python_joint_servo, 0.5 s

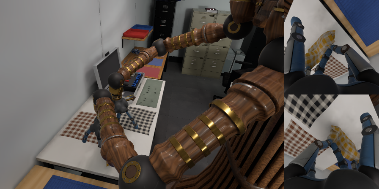R joints 30 65 -102 95 64 -81 -19, 626 -34 951, 0 0 -100, 1 100 0, 0, tips 0 -9 180, 118 0 176, 0 9 180, -116 0 177. L joints 43 58 -98 100 56 -89 -31, 629 135 950, 0 1 -100, 1 100 1, 0, tips 0 9 179, 123 0 175, 0 -10 179, -116 0 177. Torso joints 534. Base. Camera 363 699 1640, 14 -84 -53, -98 -20 6
right.servo_j([0.519, 1.141, -1.784, 1.665, 1.117, -1.412, -0.334])
right.gripper.move(0.000)
right.move_thumb(0.000, -0.009, 0.180)
right.move_index(0.118, 0.000, 0.176)
right.move_middle(0.000, 0.009, 0.180)
right.move_ring(-0.116, 0.000, 0.177)
left.servo_j([0.755, 1.007, -1.709, 1.741, 0.982, -1.552, -0.544])
left.gripper.move(0.000)
left.move_thumb(0.000, 0.009, 0.179)
left.move_index(0.123, 0.000, 0.175)
left.move_middle(0.000, -0.010, 0.179)
left.move_ring(-0.116, 0.000, 0.177)
torso.move(0.534)
base.move(0.000, 0.000, 0.000)

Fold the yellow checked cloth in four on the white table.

right.servo_j([0.555, 1.066, -1.869, 1.697, 1.019, -1.369, -0.286])
right.move_thumb(0.000, 0.015, 0.164)
right.move_index(0.118, 0.000, 0.177)
right.move_middle(0.000, -0.023, 0.157)
left.servo_j([0.823, 0.935, -1.817, 1.776, 0.887, -1.505, -0.519])
left.move_thumb(0.000, -0.012, 0.165)
left.move_index(0.130, 0.000, 0.170)
left.move_middle(0.000, 0.019, 0.158)
left.move_ring(-0.115, 0.000, 0.177)
